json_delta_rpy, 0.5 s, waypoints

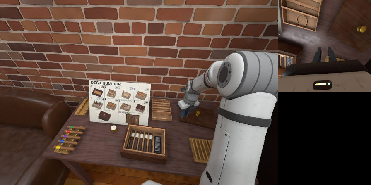R 554 41 118, -1 0 -100, 53 -85 0, 22. Base. Camera 6 175 707, 74 22 -64, 29 -96 0

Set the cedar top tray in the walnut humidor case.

{"arm": {"position": {"x": 34.9, "y": 76.7, "z": -6.1}, "rotation": {"roll": 0.1, "pitch": 0.0, "yaw": 37.8}}, "base": {"forward": 0.6, "left": 0.0, "turn_left": 0.0}}
